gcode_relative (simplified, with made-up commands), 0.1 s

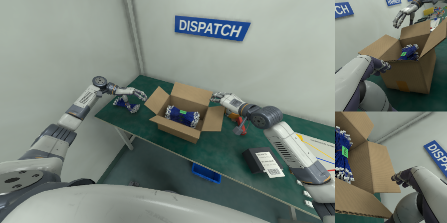R 584 -187 211, 54 8 -84, 51 76 41, 96, tips 15 -12 123, 21 106 124, 4 106 125, -13 107 122, -28 104 102. L 554 282 172, -14 -51 -85, -40 81 -42, 96, tips 15 12 123, 21 -104 125, 4 -106 125, -12 -107 122, -28 -104 102. Base. Camera 126 15 664, 63 12 -77, 19 -98 0

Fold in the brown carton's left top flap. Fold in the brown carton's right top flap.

T2 G91 G1 X-3.2 Y-12.6 Z8.4 A0.4 B0.1 C0.0 S96.0
